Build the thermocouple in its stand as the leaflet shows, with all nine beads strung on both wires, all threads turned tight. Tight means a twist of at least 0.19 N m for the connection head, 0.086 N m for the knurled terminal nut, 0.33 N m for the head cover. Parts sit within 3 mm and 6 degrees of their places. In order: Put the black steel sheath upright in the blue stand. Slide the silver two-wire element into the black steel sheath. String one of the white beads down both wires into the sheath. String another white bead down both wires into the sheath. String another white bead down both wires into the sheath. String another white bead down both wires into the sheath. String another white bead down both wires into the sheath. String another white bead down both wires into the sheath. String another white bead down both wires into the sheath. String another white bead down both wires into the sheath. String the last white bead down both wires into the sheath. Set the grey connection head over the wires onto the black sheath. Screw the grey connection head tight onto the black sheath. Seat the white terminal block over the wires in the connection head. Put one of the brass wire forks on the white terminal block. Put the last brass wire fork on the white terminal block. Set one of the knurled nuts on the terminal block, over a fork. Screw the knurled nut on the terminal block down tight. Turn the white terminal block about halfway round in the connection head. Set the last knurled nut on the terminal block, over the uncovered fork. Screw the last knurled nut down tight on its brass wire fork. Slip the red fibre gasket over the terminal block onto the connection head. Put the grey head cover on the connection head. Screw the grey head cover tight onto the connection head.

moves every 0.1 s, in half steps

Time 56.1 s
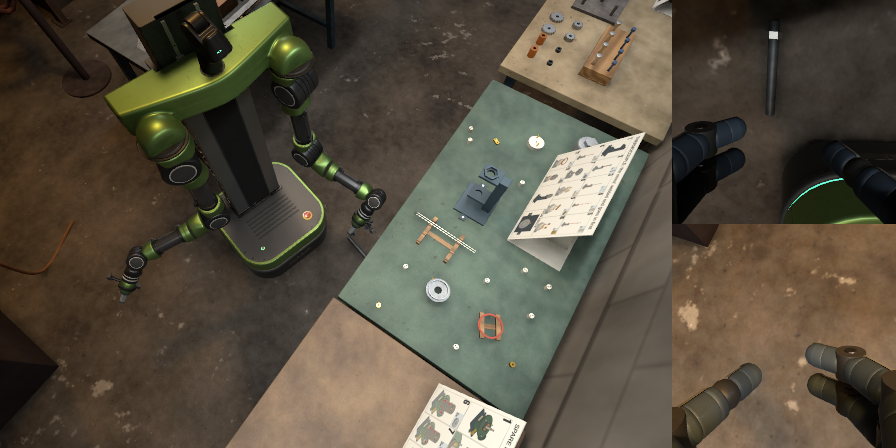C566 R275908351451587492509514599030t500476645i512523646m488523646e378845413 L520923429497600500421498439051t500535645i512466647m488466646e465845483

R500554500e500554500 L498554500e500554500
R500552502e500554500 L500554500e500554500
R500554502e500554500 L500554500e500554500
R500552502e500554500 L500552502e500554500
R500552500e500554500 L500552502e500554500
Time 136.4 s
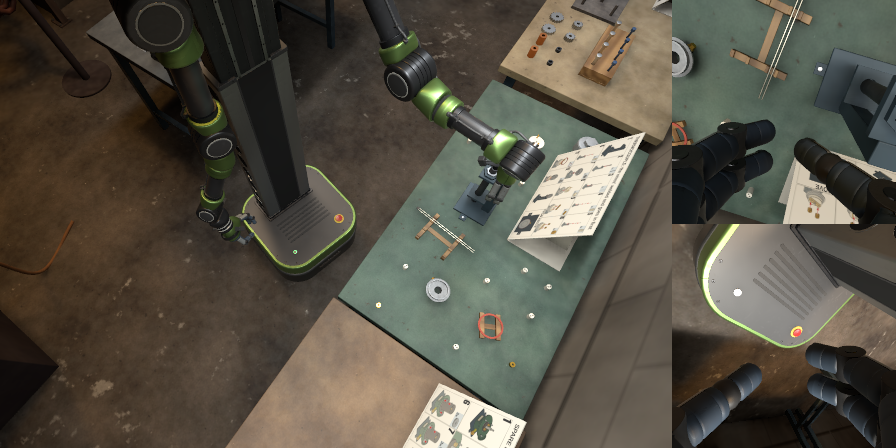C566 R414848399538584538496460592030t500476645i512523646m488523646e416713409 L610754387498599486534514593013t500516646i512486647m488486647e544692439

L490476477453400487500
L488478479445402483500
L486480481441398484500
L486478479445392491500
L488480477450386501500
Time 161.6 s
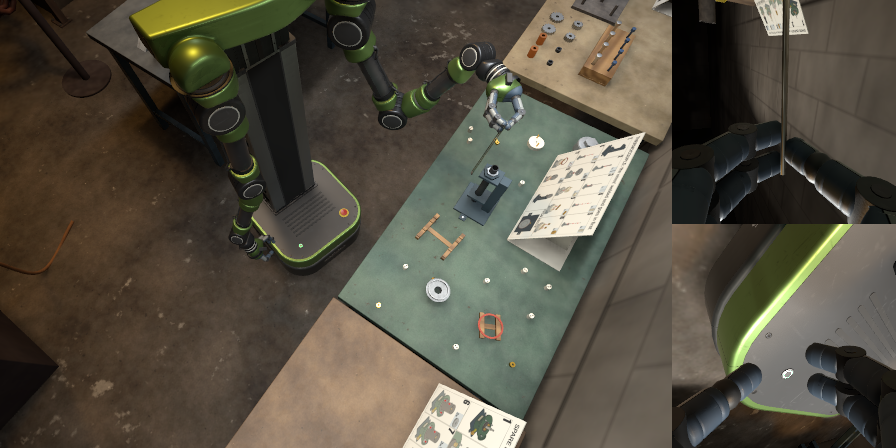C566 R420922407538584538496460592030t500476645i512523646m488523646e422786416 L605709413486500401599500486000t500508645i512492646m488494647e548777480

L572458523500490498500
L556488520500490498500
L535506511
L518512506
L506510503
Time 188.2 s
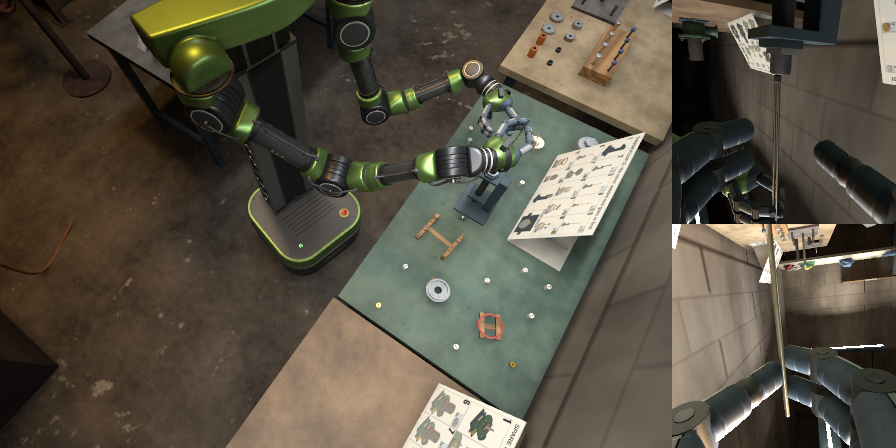C566 R618710412566508574426499567000t500492644i512507646m488507646e495750399 L622755442492501400600497492040t500529645i512472646m488472646e528784491

R499498508
R499498508
R501498508
R501498508
hold
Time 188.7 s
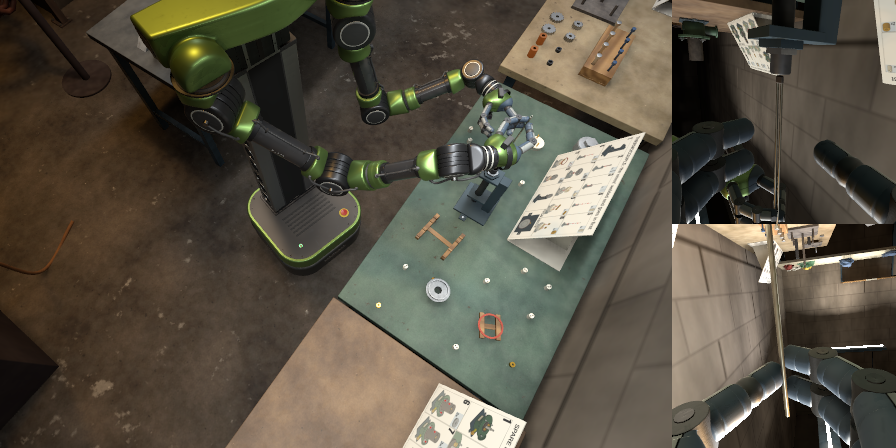C566 R619710413566508574425499567000t500492644i512507646m488507646e496750400 L622755442492501400600497492040t500529645i512472646m488472646e528784491

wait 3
R496498502
R496500502
R496504502
R498506502
R498510502
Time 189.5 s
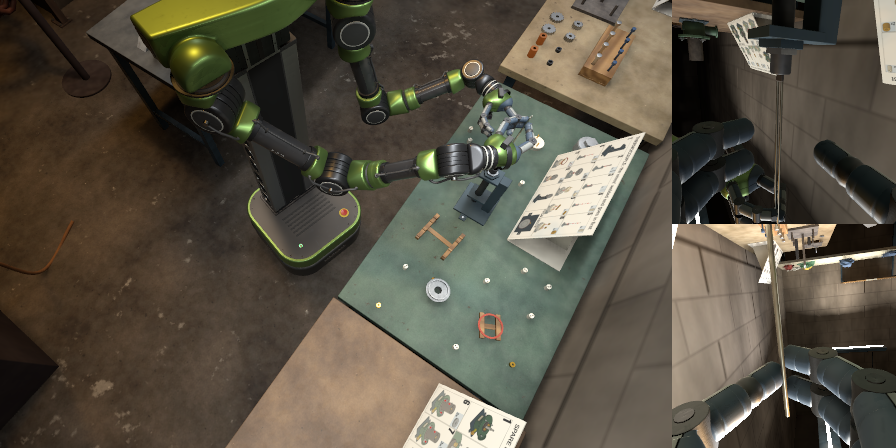C566 R619711414566508574426499567000t500492644i512507646m488507646e495750401 L622755442492501400600497492040t500529645i512472646m488472646e528784491

R496512502
R496514500
R496512500
R496508500
hold
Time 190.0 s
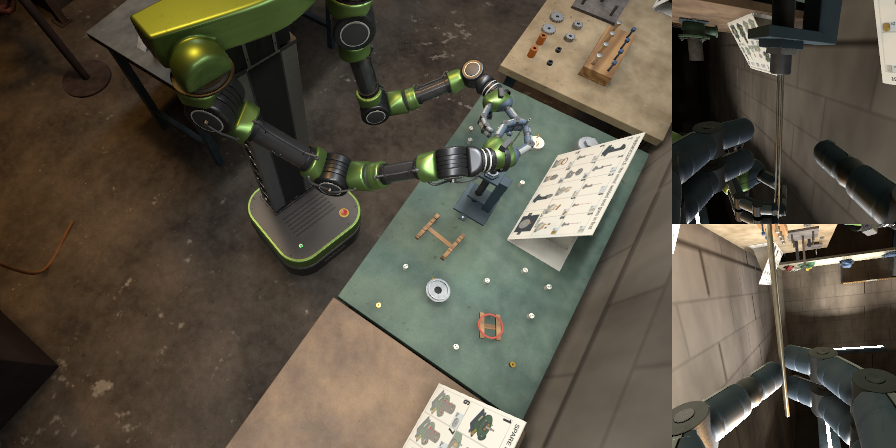C566 R619714414566508574426499567000t500492644i512507646m488507646e495751401 L622755442492501400600497492040t500529645i512472646m488472646e528784491

hold
hold
R496516500
R496534500500498498500
R496558500
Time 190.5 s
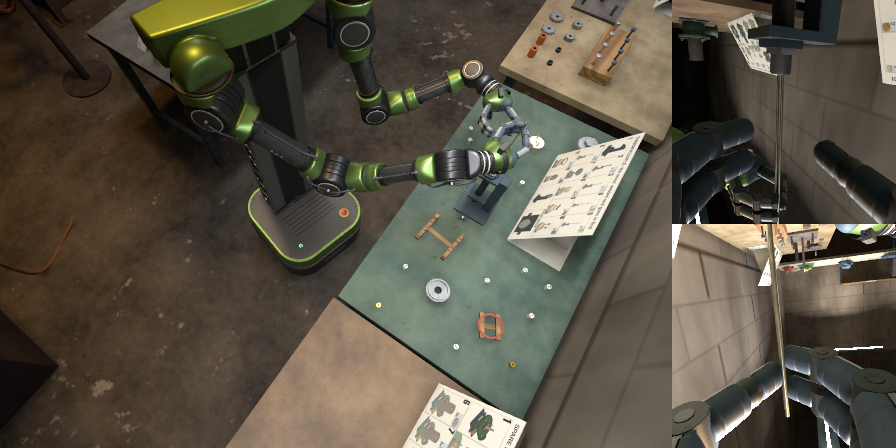C566 R619718414566508575425499566000t500492644i512507646m488507646e494752401 L622755442492501400600497492040t500529645i512472646m488472646e528784491

R494574499500496498500
R494586499500496498500
R494592499500494498500
R494592497
R494594497500496498500
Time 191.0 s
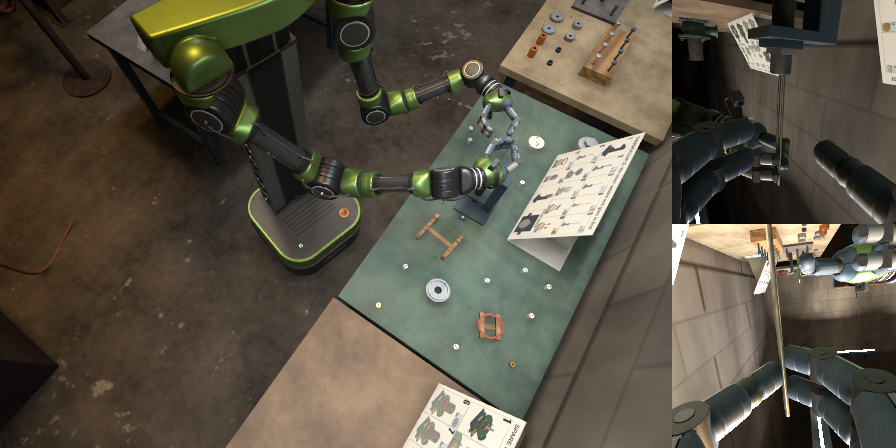C566 R618736414564507577423500564000t500492644i512507646m488507646e489757401 L622755442492501400600497492040t500529645i512472646m488472646e528784491

R494594499500496498500
R494590499500496498500
R494578499500496498500
R494564499
R494550499
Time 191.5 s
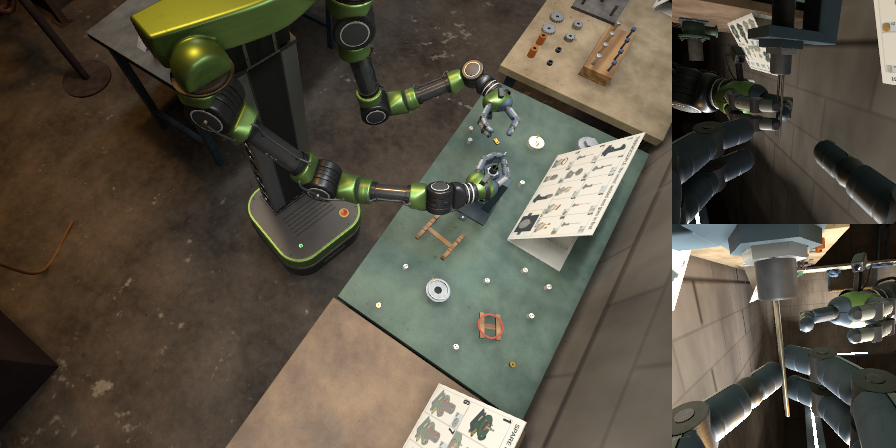C566 R618753414562506579421501562000t500492644i512507646m488507646e486760401 L622755442492501400600497492040t500529645i512472646m488472646e528784491

R496538500
R496530500
R498522500
R498516502
hold
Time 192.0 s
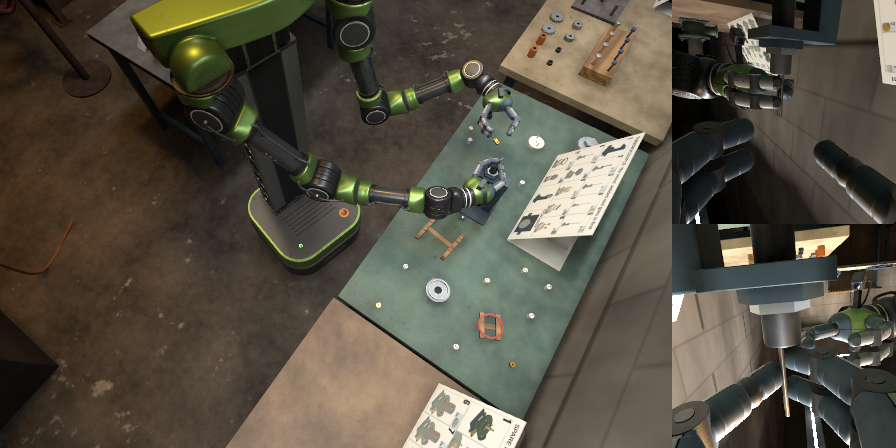C566 R618759414562506579421501562000t500492644i512507646m488507646e485761401 L622755442492501400600497492040t500529645i512472646m488472646e528784491

R496500502
hold
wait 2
Rt500504499i500496499m500497499
Rt500501500i500499500m500499500
Rt500498500i500502500m500502500
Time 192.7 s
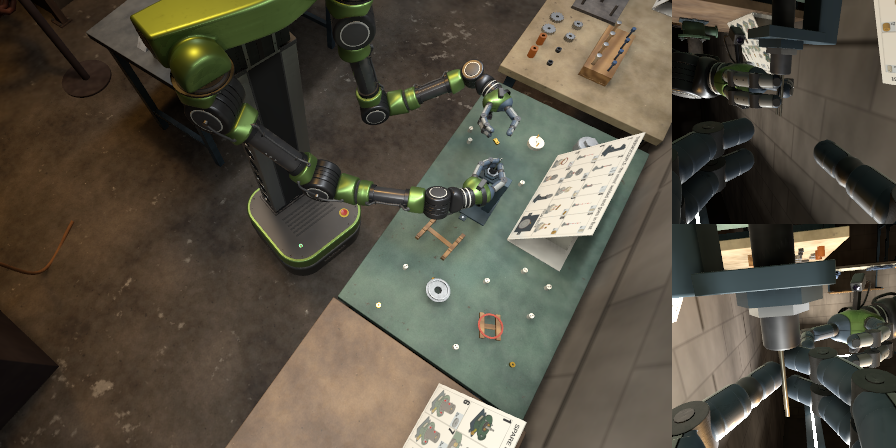C566 R618759414562506579421501562000t500491645i512507647m488507646e485761401 L622755442492501400600497492040t500529645i512472646m488472646e528784491

Rt500497500i500503500m500503500
Rt500496500i500504500m500504500
Rt500492500i500509500m500509500
Rt500491500i500510500m500510500
hold
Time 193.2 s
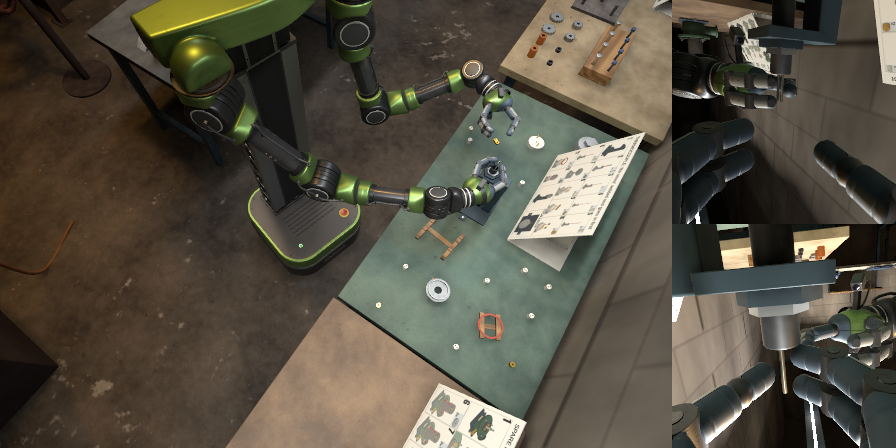C566 R618759414562506579421501562014t500483645i512515646m488515646e485761401 L622755442492501400600497492040t500529645i512472646m488472646e528784491

Ri500505500m500505500
hold
R494494495
R487488487
R478478476
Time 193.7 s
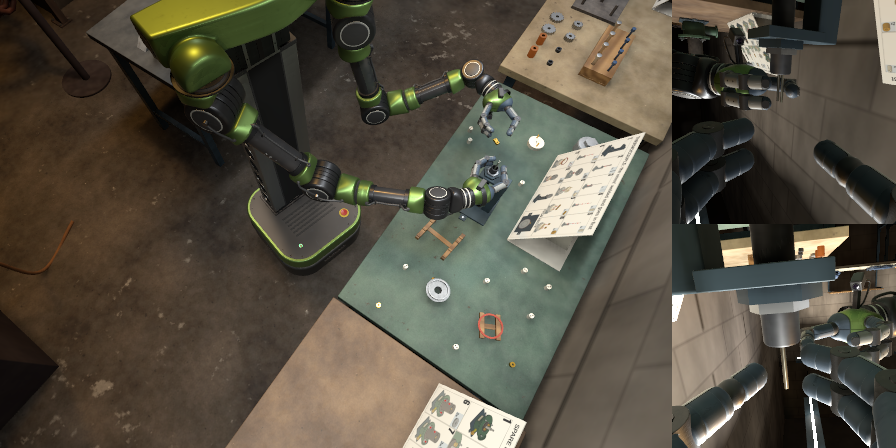C566 R617759413562506579421501562023t500480645i512520646m488520646e485761401 L622755442492501400600497492040t500529645i512472646m488472646e528784491

R469468465t500499500
R467464463
R471470467
R472480473500498500500t500497500i500503500m500503500
R468494473
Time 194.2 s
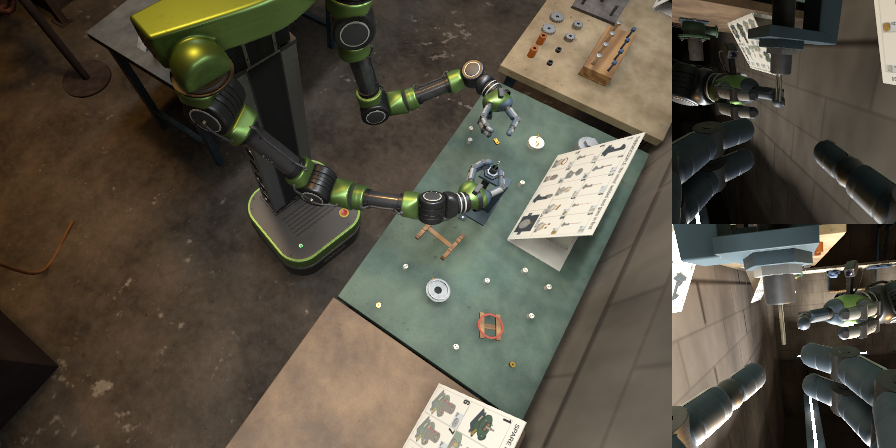C566 R612753406562506579421501562025t500478645i512520646m488520646e482764399 L622755442492501400600497492040t500529645i512472646m488472646e528784491

R451508467500498500500
R428520457500496502500
R397528444
R368534435502494504500
R346538429
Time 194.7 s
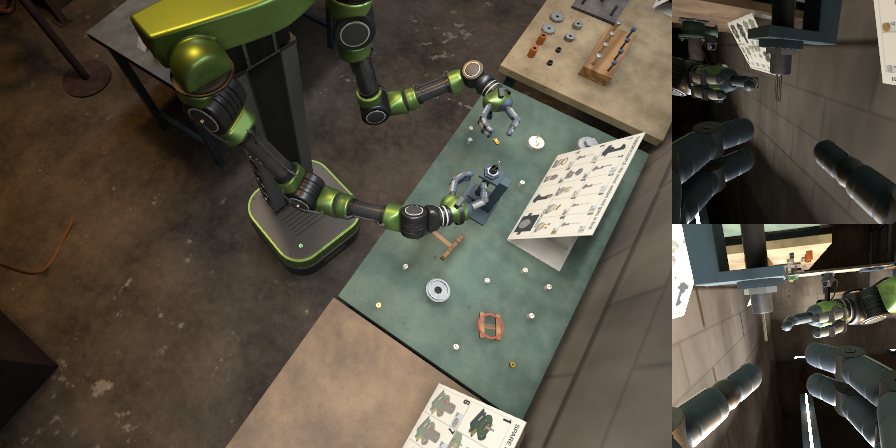C566 R599757398560507579420500560029t500476645i512523647m488522646e470771396 L622755442492501400600497492040t500529645i512472646m488472646e528784491

R330536427503496506500
R322532426503496506500
R318526428507498509500
R316522430509500509500 L498498500
R314518432513502511500
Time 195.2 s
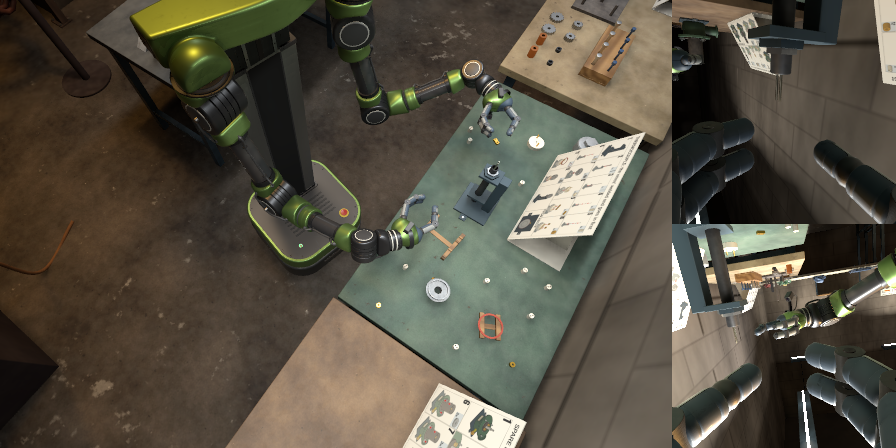C566 R560764381559508580420493560030t500476645i512523647m488523646e447781398 L622755442492501400600497492040t500529645i512472646m488472646e529784491

R314514434517506514500
R312508433521508514500
R311506435525512514500
R311502435529516517500
R311500435534520517500
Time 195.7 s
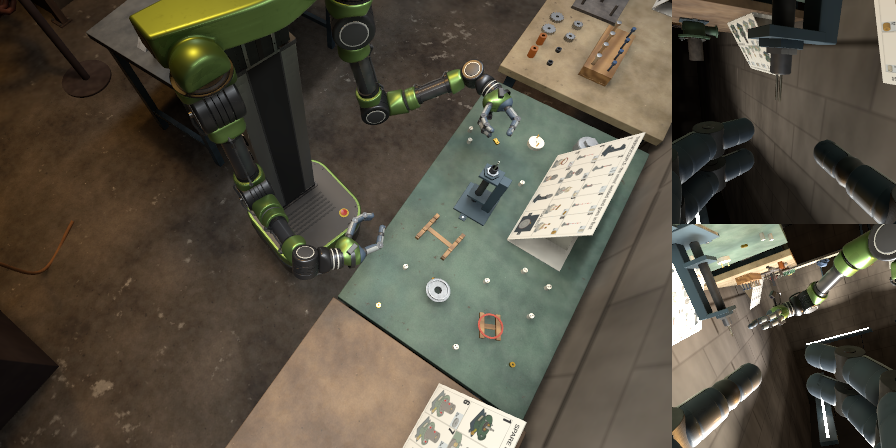C566 R521766367565503576427476564030t500476645i512523647m488523646e429786407 L622755441492501400600497492040t500529645i512472646m488472646e529784491

R311498437540524518500
R311502439553530517500
R311508441565536518500
R319520444581544518500
R331536445597550517500
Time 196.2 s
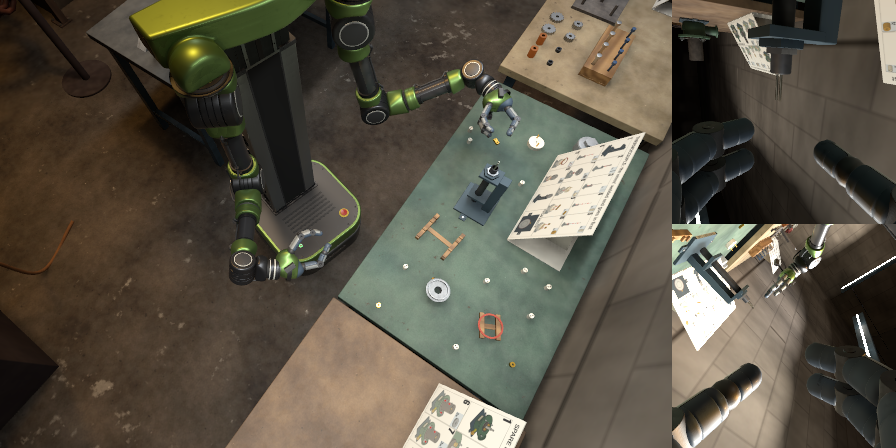C566 R483767354582486556448442563030t500476645i512523647m488523646e423786417 L622755441492501400600497492040t500529645i512472646m488472646e529784491

R348552449607554512500
R368568453614556509500
R386584457618556503500
R399600460619556499500
R411614467619556496500
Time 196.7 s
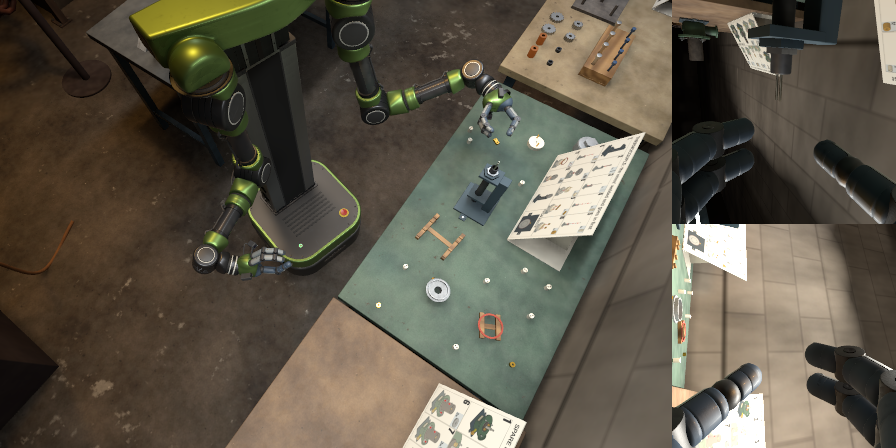C566 R456781343595469499469406514030t500476645i512523647m488523646e427786427 L622755441492501400600497492040t500529645i512472646m488472646e529784491

R420630474619556494500
R427644487619554492500
R436658502620554490500
R442666516618554487500
R451674529616554487500
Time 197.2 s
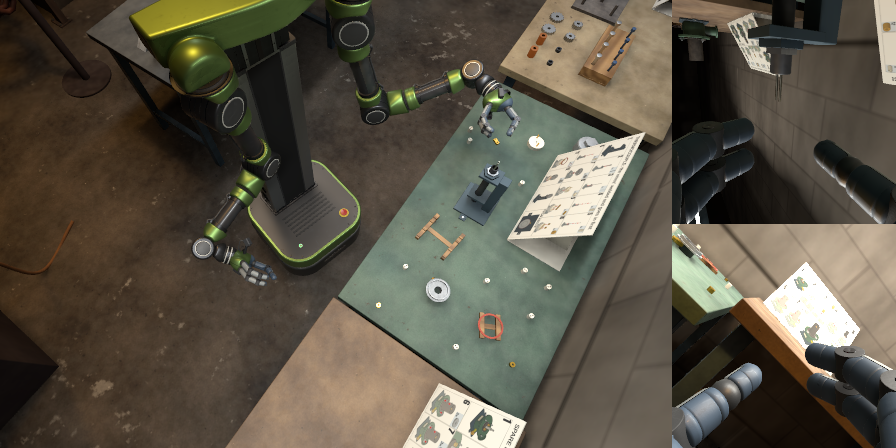C566 R441811339581489442456424452030t500476645i512523647m488523646e434784434 L622755441492501400600497492040t500529645i512472646m488472646e529784491

R456676542614554485500
R459676550612554485500
R462674561610556485500
R465672569608558486500
R468670577606560486500
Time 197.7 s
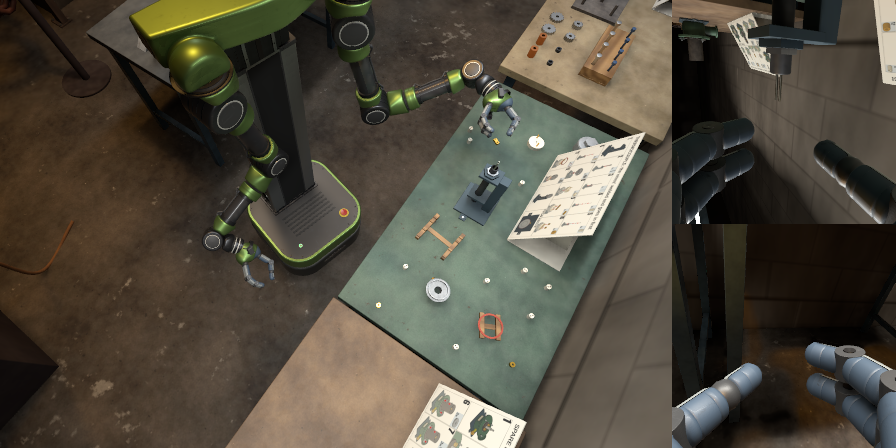C566 R433845348557533425429474435030t500476645i512523647m488523646e440783435 L622755441492501400600497492040t500529645i512472646m488472646e529784491

R472666586606562486500
R475660594606564488500
R478654600606568488500
R480648607603572490500
R483638609603576490500
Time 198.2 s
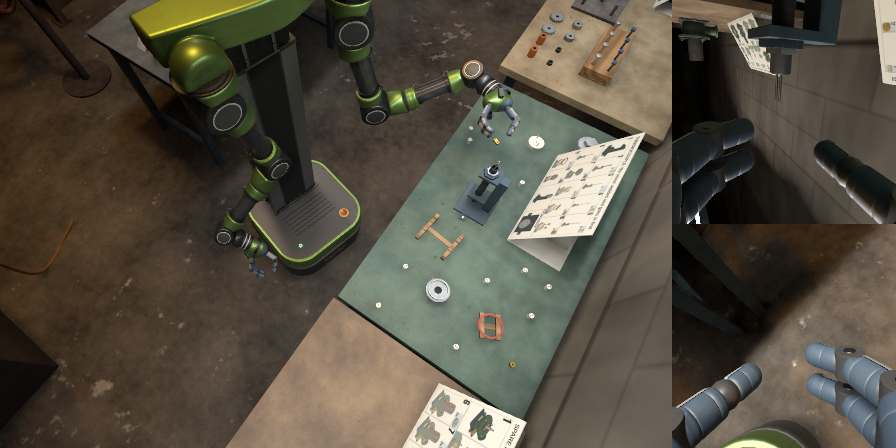C566 R427880366532579448406521474030t500476645i512523647m488523646e442783432 L622755441492501400600497492040t500529645i512472646m488472646e529784491

R485626609601580492500
R486614607599584494500
R486600603595588497500
R487588595591592499500
R486576585584594502500
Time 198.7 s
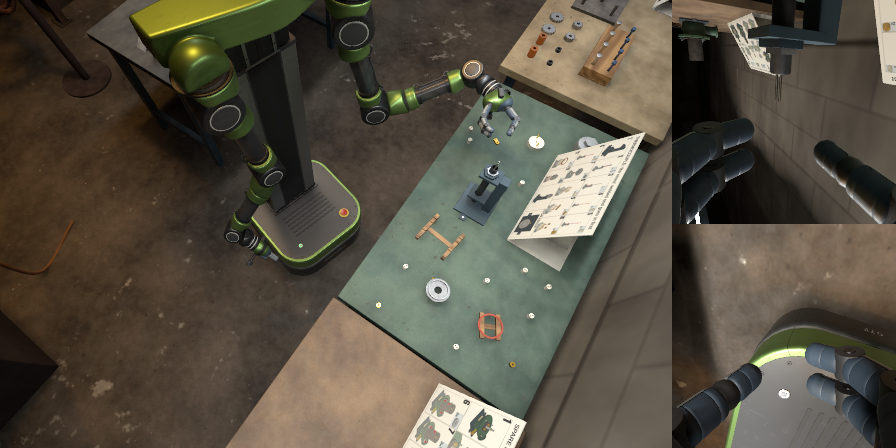C566 R424906390521598498414519547030t500476645i512523647m488523646e437785426 L622755441492501400600497492040t500529645i512472646m488472646e529784491

R483566575580598504500
R482556565576600507500
R483548553569602511500
R484538541559592512500
R487526529545576510500
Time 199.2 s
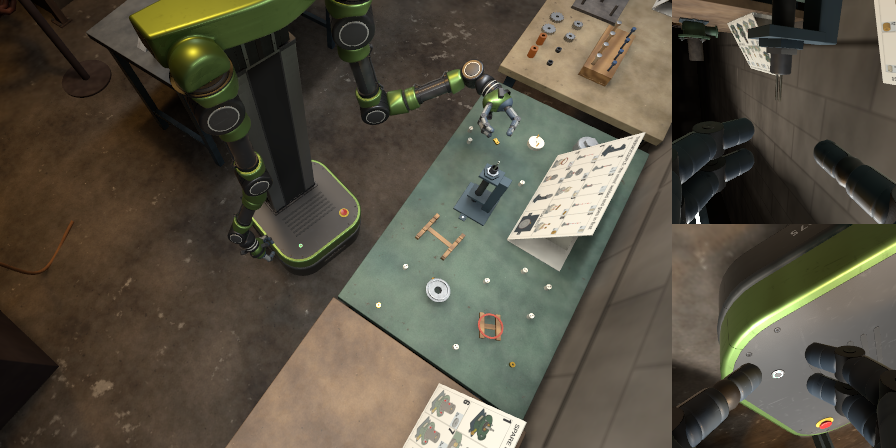C566 R420920406532588535473473592030t500476645i512523647m488523646e426786419 L622755441492501400600497492040t500529645i512472646m488472646e529784491

R492516517529552507500
R497508510516530504500
R498504504506512503500
hold
hold
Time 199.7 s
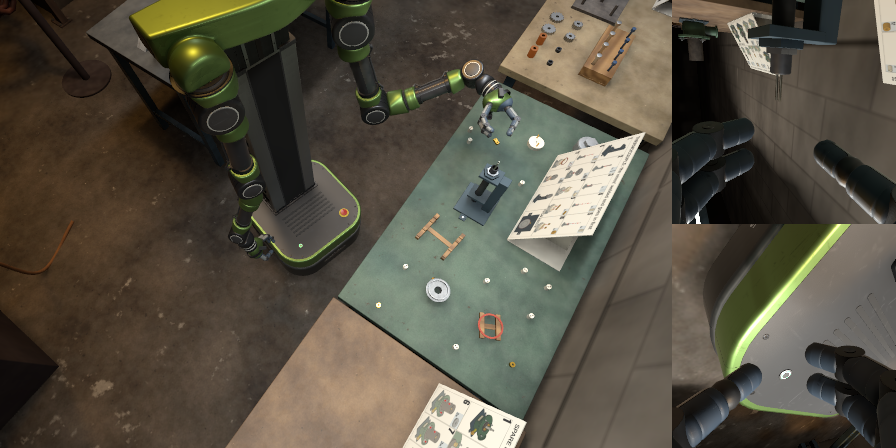C566 R420922408538584538497460592030t500476645i512523647m488523646e422786417 L622755441492501400600497492040t500529645i512472646m488472646e529784491

hold
hold
hold
R502500500
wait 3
L500484504t500497500i500503500m500504500
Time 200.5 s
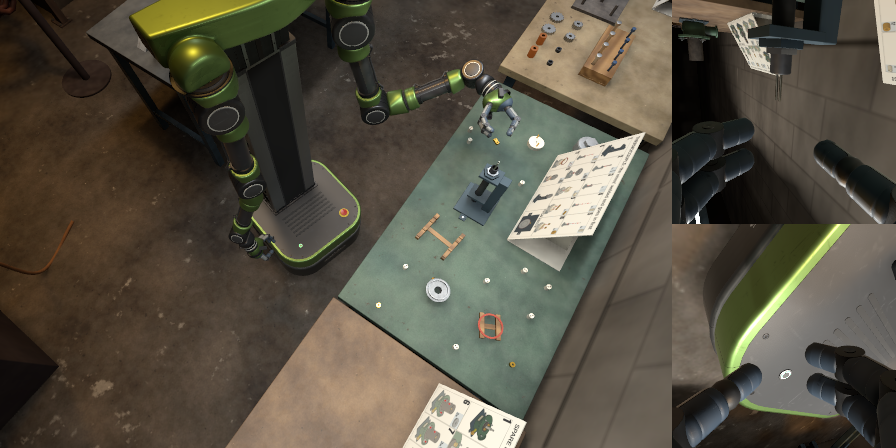C566 R420922408538584538496460592030t500476645i512523647m488523646e422786417 L622755441492501400600497492040t500529645i512472646m488472646e529784491

L503468510t500496500i500504500
L510444519m500504500
L517424530t500496500i500504500m500504500
L524402539t500496500i500504500m500504500
L528390545i500504500
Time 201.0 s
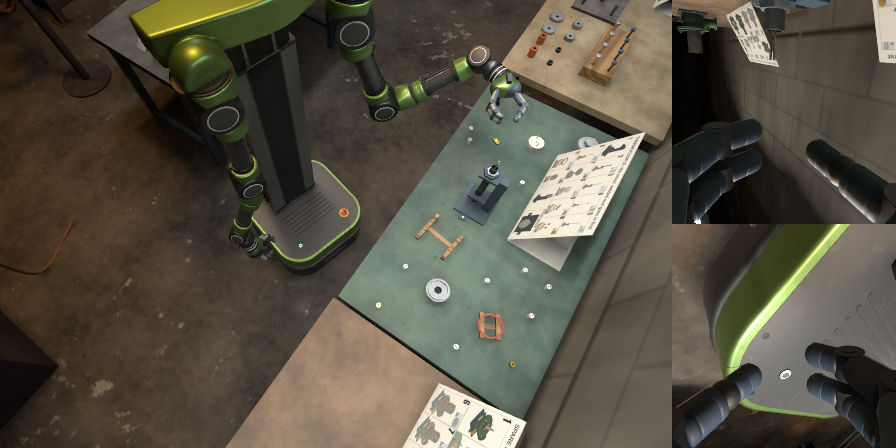C566 R420922408538584538496460592030t500476645i512523647m488523646e422786417 L625743446492501400600497492029t500524645i512477646m488478646e536782492

L528392545t500499500i500501500m500501500
L524402541t500496499i500503499m500503499
L517424532t500499500i500500501m500501500
L510446521t500496499i500503499m500503499
L505470513t500501501i500500501m500500501
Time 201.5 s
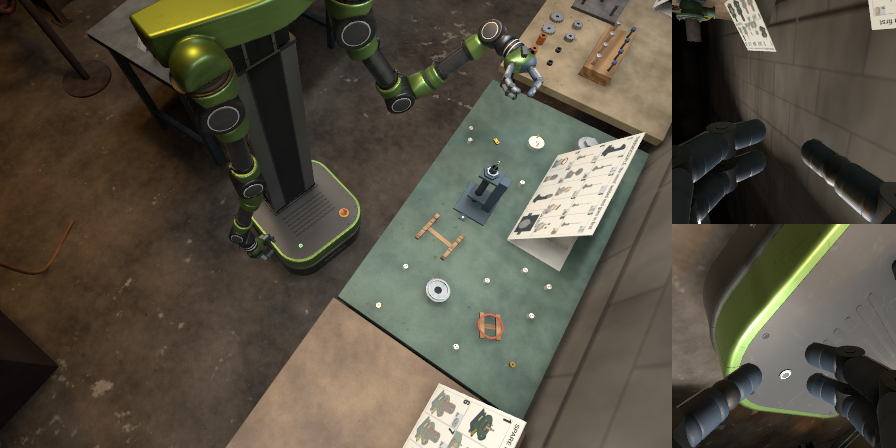C566 R420922408538584538496460592030t500476645i512523647m488523646e422786417 L630724453492502400600497492022t500520644i512480646m488481646e549776497

L501484506t500498500i500502500m500501500
Lt500502501i500499501m500498501
Lm500499500
hold
hold
B502499497
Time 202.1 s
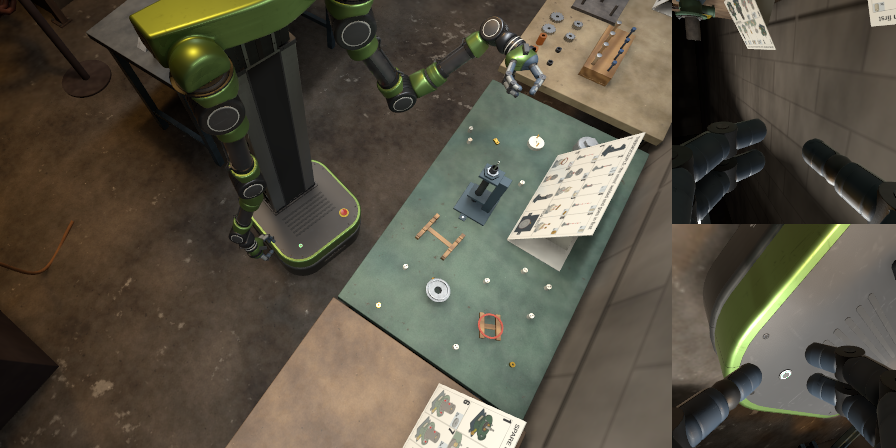C566 R420922408538584538496460592030t500476645i512523647m488523646e422786417 L631723454492501400600497492024t500521645i512480647m488480646e551775497

B508496487
B516492472
L499500492502500500500 B525488458
L499500488 B532484447
B537481438
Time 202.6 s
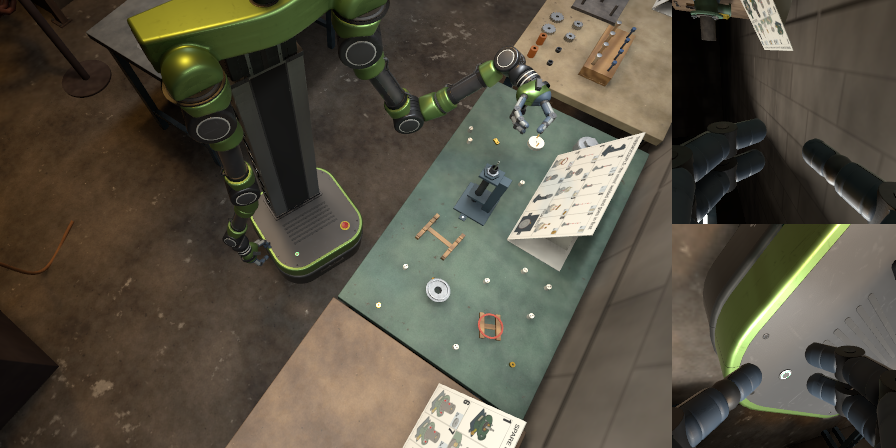C566 R415922401542584533508461592030t500476645i512523647m488523646e419786409 L630723422480502402598497480024t500521645i512480647m488480646e556775474

R500502498 B540479432
B541478429
B541477429
B539479432
B535481439
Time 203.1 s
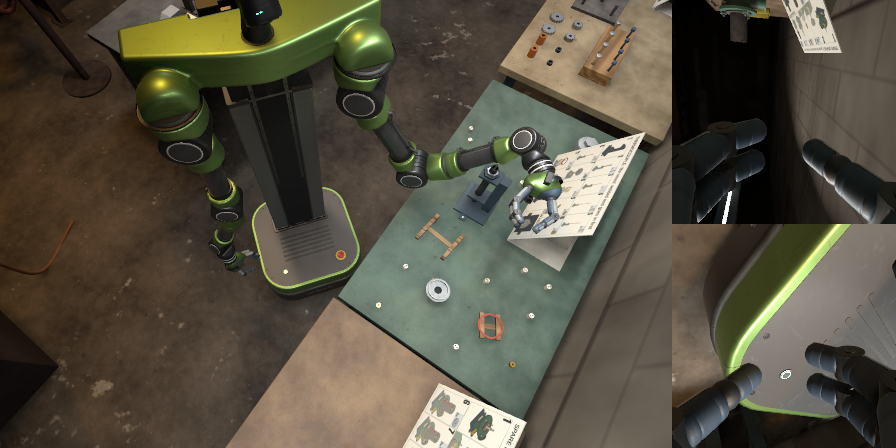C566 R401922387550584520533460585030t500476645i512523647m488523646e408786395 L613724344452502412588497452024t500521645i512480647m488480646e558775421

B530484448
B524488459
B516493473
B507497488
hold
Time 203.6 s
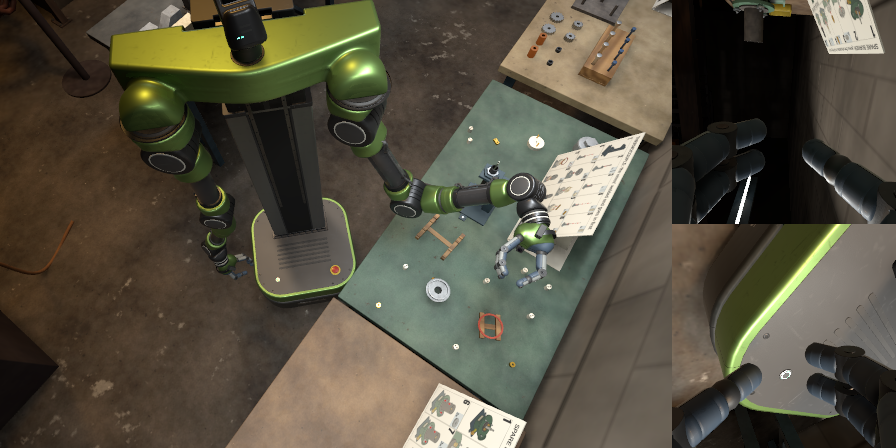C566 R395922383552584514543460581030t500476645i512523647m488523646e401786389 L600723317443502418582497443024t500521645i512480647m488480646e553775395

hold
hold
hold
hold
hold
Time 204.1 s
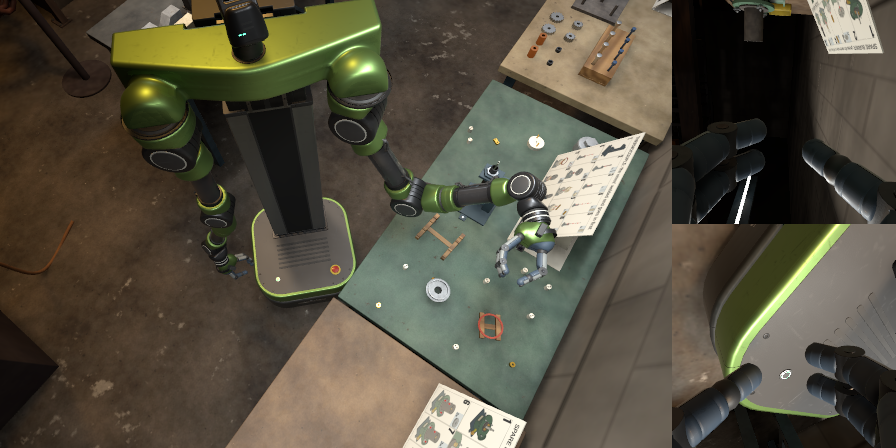C566 R395922383552584514543460581030t500476645i512523647m488523646e401786390 L601724318443502418582497443024t500521645i512480647m488480646e553775396

hold
hold
L506510503504498498500
L516526502508496497500
L530548499517492492500
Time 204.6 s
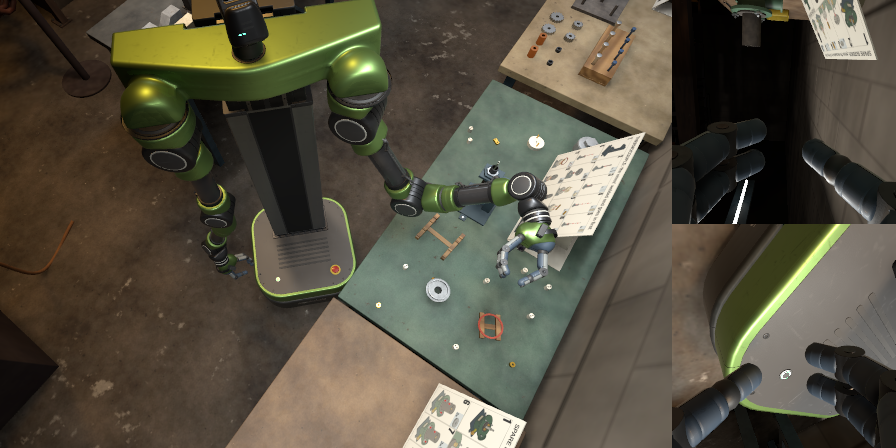C566 R395922383552584514543460581030t500476645i512523647m488523646e401786390 L603726318444505417583498444024t500521645i512480647m488480646e553775396

L542568500525488488500
L554588499538484484500
L564604498550480479500
L571614497563478474500
L575620495571476473500
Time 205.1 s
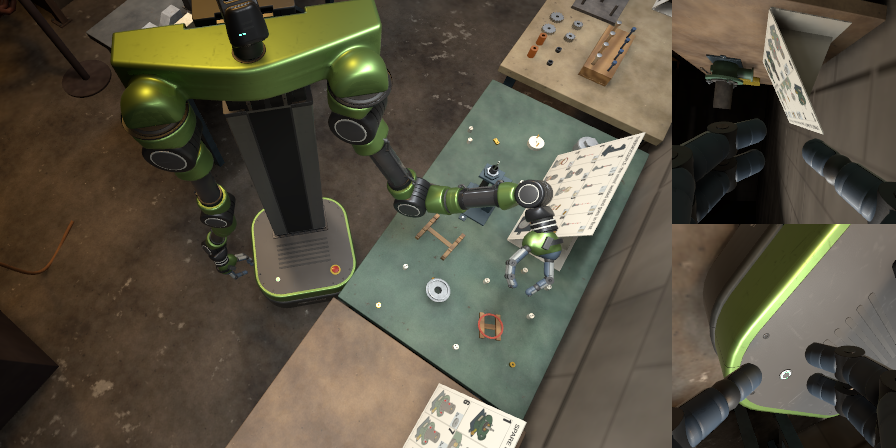C566 R395922383552584514543460581030t500476645i512523647m488523646e401786390 L616747317458538418589502455024t500521645i512480647m488480646e555774394

L577622493579476472500
L577622493583476472500
L577622493585476472500
L577622493585476472500
L577622491583476474500
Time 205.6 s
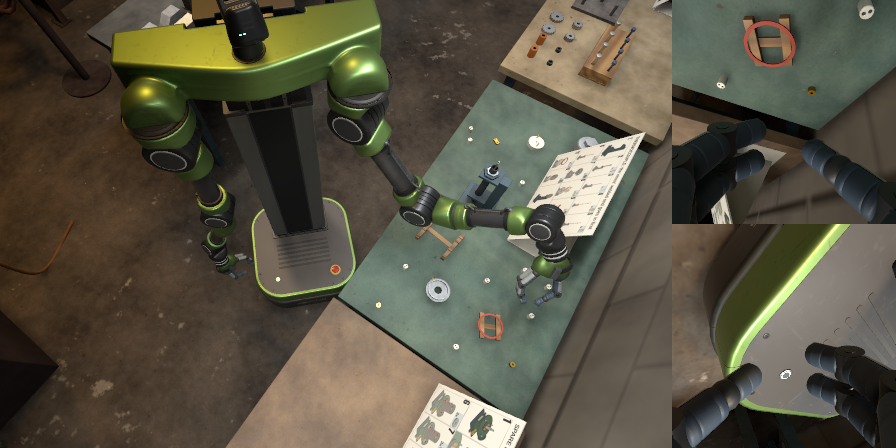C566 R395922383552584514543460581030t500476645i512523647m488523646e401786390 L633775316481584450596506473024t500521645i512480647m488480646e560769385

L575622491579476476500
L575622491573478477500
L571618491564482480500
L561606492550486483500
L549590493537490488500
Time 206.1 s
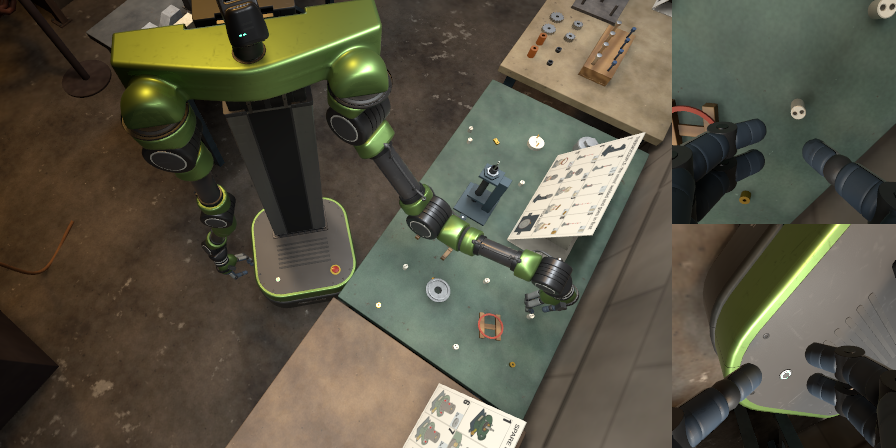C566 R395922383552584514543460581030t500476645i512523647m488523646e401786390 L648800315497600492599502488025t500521645i512480647m488480646e563761372

L530568497523492490500
L516548498
L506530499
L502514500
hold
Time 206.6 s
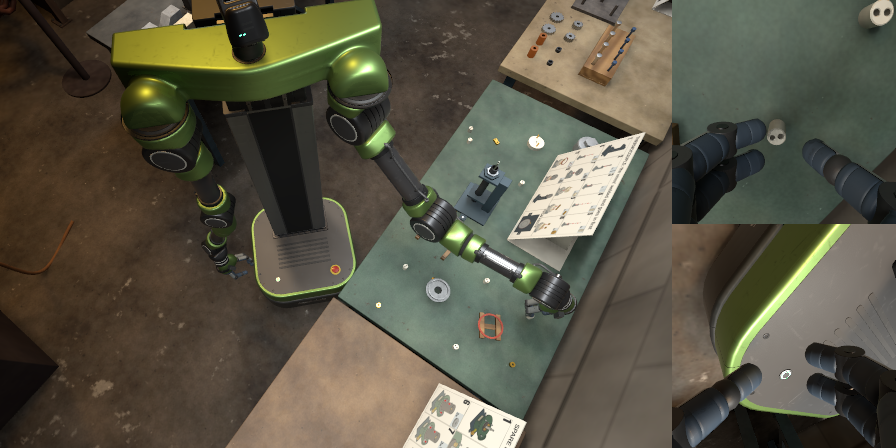C566 R395922383552584514543460581030t500476645i512523647m488523646e401786390 L652809314500600500600500491024t500521645i512480647m488480646e565757368

hold
hold
hold
L494504495500510500500
L491512489502516500500
L491526489502516500500
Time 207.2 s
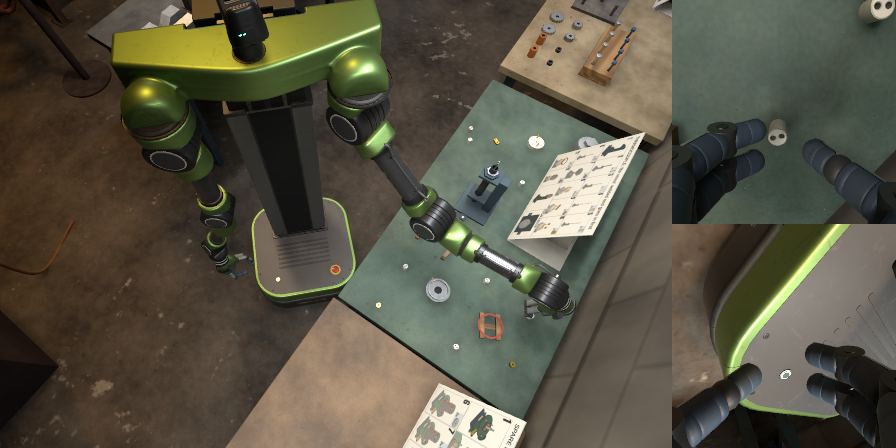C566 R395922383552584514543460581030t500476645i512523647m488523646e401786390 L651810314500600500599500487024t500521645i512480647m488480646e565757368

L495536493
L496540498
L498536500498502500500
L498524502
hold
